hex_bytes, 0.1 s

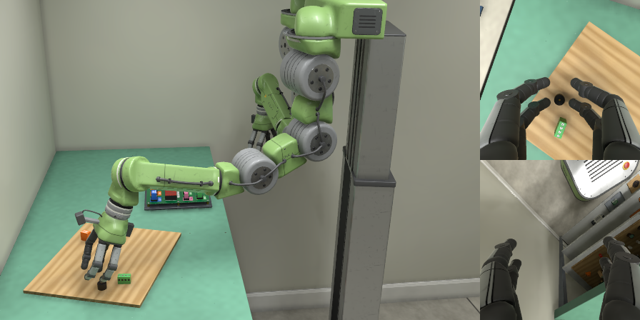R 100 762 2020, 0 100 0, -54 0 -84, 126, tips 18 -74 147, 18 74 147, -18 74 147, -18 -74 147. L -330 745 1164, -38 91 -16, -40 0 92, 30, tips 18 23 147, 18 -23 146, -18 -23 147, -18 23 146. Base. Camera 805, 1 37 93, 100 -2 0

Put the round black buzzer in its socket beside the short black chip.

8008008008008008000008008008008008008008008008008008008007D77FE84C800800800C36800800800800800800800800800800800800800800800
